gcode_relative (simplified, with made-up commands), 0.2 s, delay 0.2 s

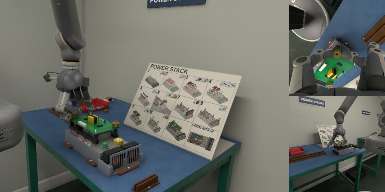R 424 64 102, 0 0 -100, 94 34 0, 22, tips 0 -23 157, 30 101 175, 0 22 160, -30 96 176. Base. Camera -133 -564 391, 84 49 -24, 52 -85 6

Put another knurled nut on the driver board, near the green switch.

G91 G1 X0.0 Y0.0 Z0.0 A0.0 B0.0 C0.0 S27.5
M100 (index) 0.0 9.8 -6.6
M100 (ring) 0.0 15.0 -8.0
